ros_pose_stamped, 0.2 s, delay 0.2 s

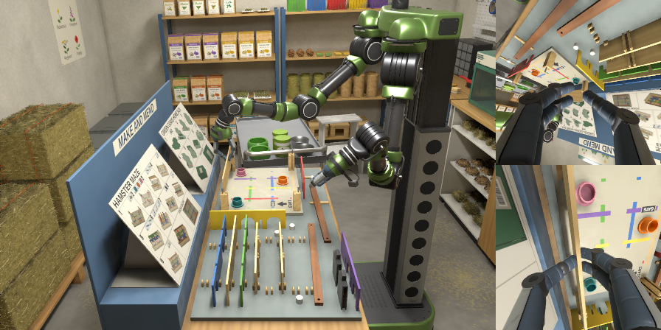R 720 6 1024, -17 2 -99, -99 3 17, 0, tips 0 -8 144, 12 8 146, -12 8 146. L 405 468 1118, 46 -50 -73, 67 74 -8, 13, tips 0 15 146, 12 -14 146, -12 -15 147. Base. Camera 597 1646 1710, 2 -91 -40, -100 0 -4
right_pose: {position: {x: 0.7199, y: 0.0059, z: 1.0241}, orientation: {x: 0.692, y: -0.717, z: -0.065, w: 0.053}}
right_gripper: {position: 0.0000}
right_thumb: {thumb_x: 0.0000, thumb_y: -0.0082, thumb_z: 0.1439}
right_index: {index_x: 0.0115, index_y: 0.0080, index_z: 0.1457}
right_middle: {middle_x: -0.0115, middle_y: 0.0080, middle_z: 0.1457}
left_pose: {position: {x: 0.4054, y: 0.4679, z: 1.1183}, orientation: {x: 0.323, y: 0.872, z: -0.165, w: 0.327}}
left_gripper: {position: 0.0125}
left_thumb: {thumb_x: 0.0000, thumb_y: 0.0152, thumb_z: 0.1455}
left_index: {index_x: 0.0115, index_y: -0.0143, index_z: 0.1464}
left_middle: {middle_x: -0.0115, middle_y: -0.0145, middle_z: 0.1467}
base: {forward: 0.0000, left: 0.0000, turn_left: 0.000}

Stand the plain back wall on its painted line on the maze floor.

right_pose: {position: {x: 0.7202, y: 0.0056, z: 0.9799}, orientation: {x: 0.692, y: -0.717, z: -0.066, w: 0.050}}
right_thumb: {thumb_x: 0.0000, thumb_y: 0.0210, thumb_z: 0.1257}
right_index: {index_x: 0.0115, index_y: -0.0196, index_z: 0.1290}
right_middle: {middle_x: -0.0115, middle_y: -0.0209, middle_z: 0.1269}
left_gripper: {position: 0.0131}
left_thumb: {thumb_x: 0.0000, thumb_y: 0.0151, thumb_z: 0.1453}
left_index: {index_x: 0.0115, index_y: -0.0153, index_z: 0.1468}
left_middle: {middle_x: -0.0115, middle_y: -0.0149, middle_z: 0.1469}
